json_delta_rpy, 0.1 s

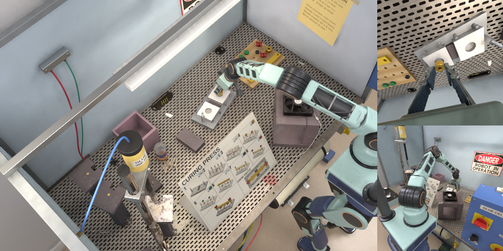R 716 88 95, 39 0 -92, -1 100 0, 29. Base. Camera -115 907 1746, 42 -30 -86, -70 -71 -9

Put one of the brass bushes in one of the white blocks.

{"arm": {"grip": 0.00}}
